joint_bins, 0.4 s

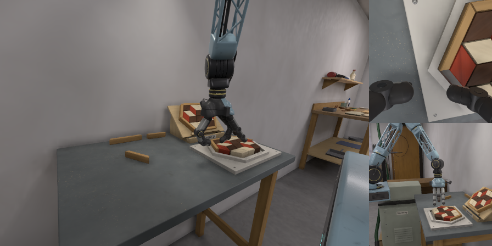R joints -14 27 -37 128 22 30 70, 523 -180 71, -2 -9 -100, -34 -93 9, 41, tips 0 -33 158, 30 125 157, 0 31 160, -30 116 164. Torso joints 506. Base. Camera 183 343 295, 68 -69 -24, -70 -71 7

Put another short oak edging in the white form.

139 125 155 121 106 130 64 69 128 128 128 128 128 128 128 128 128 128 131 126 128 128 128 128
